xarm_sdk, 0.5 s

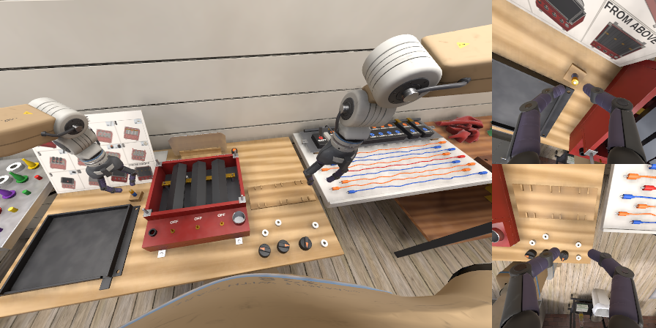R 329 -272 1051, 0 0 -100, 0 -100 0, 44, tips 0 -31 146, 0 30 146. L 486 386 928, -1 0 -100, 50 -87 0, 28, tips 0 23 146, 0 -22 147. Base. Camera 94 -11 1456, 63 -10 -77, -15 -99 0
right.set_servo_cartesian([329.2, -271.9, 1050.8, 179.8, 0.0, 0.1])
right.set_gripper_position(298)
right.move_thumb(0.0, -30.7, 146.1)
right.move_index(0.0, 30.1, 146.5)
left.set_servo_cartesian([485.8, 385.5, 928.2, -179.8, 0.5, 30.0])
left.set_gripper_position(187)
left.move_thumb(0.0, 22.5, 146.0)
left.move_index(0.0, -21.9, 146.6)
base.move(0.0, 0.0, 0.0)

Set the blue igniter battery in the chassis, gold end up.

right.set_servo_cartesian([329.0, -271.8, 1050.9, 179.8, 0.0, 0.1])
right.set_gripper_position(300)
right.move_thumb(0.0, -30.6, 146.2)
right.move_index(0.0, 30.4, 146.5)
left.set_servo_cartesian([486.0, 383.8, 927.6, -179.9, 0.1, 29.8])
left.set_gripper_position(190)
left.move_thumb(0.0, 22.8, 146.4)
left.move_index(0.0, -22.2, 146.7)
